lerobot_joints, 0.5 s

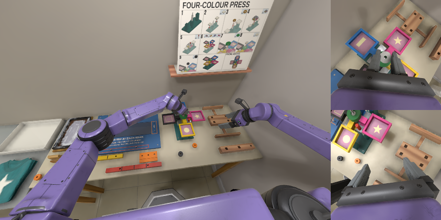R joints 81 100 86 113 89 57 -49, 459 -425 992, 42 33 -85, 62 -78 0, 94. L joints 78 -3 90 62 61 54 -9, 577 -207 991, 30 -55 -78, -88 -47 0, 30. Torso joints 826. Base. Head -8 49. Camera 127 -12 1539, 65 -10 -75, -15 -99 0
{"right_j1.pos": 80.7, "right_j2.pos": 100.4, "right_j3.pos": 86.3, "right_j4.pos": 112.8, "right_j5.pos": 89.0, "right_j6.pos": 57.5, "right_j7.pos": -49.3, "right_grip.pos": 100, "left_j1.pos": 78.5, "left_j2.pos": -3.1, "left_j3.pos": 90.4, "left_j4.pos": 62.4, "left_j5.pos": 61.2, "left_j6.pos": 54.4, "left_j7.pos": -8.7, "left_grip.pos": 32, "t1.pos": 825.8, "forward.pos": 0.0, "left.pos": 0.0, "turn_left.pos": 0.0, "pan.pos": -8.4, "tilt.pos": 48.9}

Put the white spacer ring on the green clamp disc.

{"right_j1.pos": 80.7, "right_j2.pos": 100.4, "right_j3.pos": 86.3, "right_j4.pos": 112.8, "right_j5.pos": 89.1, "right_j6.pos": 57.5, "right_j7.pos": -49.4, "right_grip.pos": 100, "left_j1.pos": 77.9, "left_j2.pos": -2.9, "left_j3.pos": 90.2, "left_j4.pos": 62.3, "left_j5.pos": 61.0, "left_j6.pos": 53.7, "left_j7.pos": -8.6, "left_grip.pos": 22, "t1.pos": 825.8, "forward.pos": 0.0, "left.pos": 0.0, "turn_left.pos": 0.0, "pan.pos": -8.4, "tilt.pos": 48.9}
